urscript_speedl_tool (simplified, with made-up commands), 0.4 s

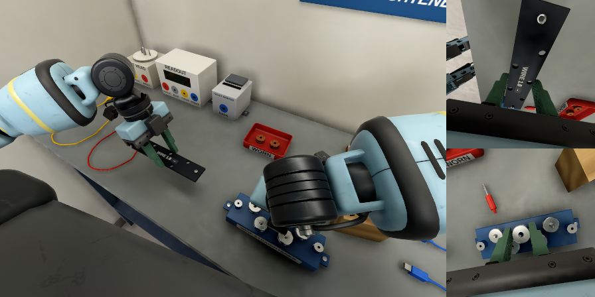R 122 406 173, 17 94 29, 86 0 -51, 29. L -142 394 313, 29 94 -18, 51 1 86, 43. Base. Camera 484, 0 76 65, 100 0 0

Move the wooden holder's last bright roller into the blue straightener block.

right: speedl(in_tool([-0.006, 0.001, 0.016, 0.00, 0.00, 0.00]), a=5)
right: rq_move(213)
left: speedl(in_tool([0.000, 0.000, 0.000, 0.00, 0.00, 0.00]), a=5)
left: rq_move(183)
set_base([0.000, 0.000, 0.000])
